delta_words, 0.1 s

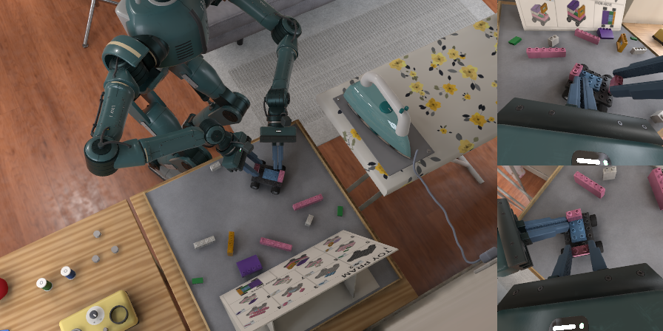R 39 1315 630, 62 77 -16, -26 0 -97, 31. L 107 1329 644, 0 45 -89, -100 0 0, 3. Base. Camera 1391, 1 90 44, 100 -1 0

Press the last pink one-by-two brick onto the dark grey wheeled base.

R down 3 tipaway 0 close 31 L right 1 down 4 tipaway 1 open 4 B500500500
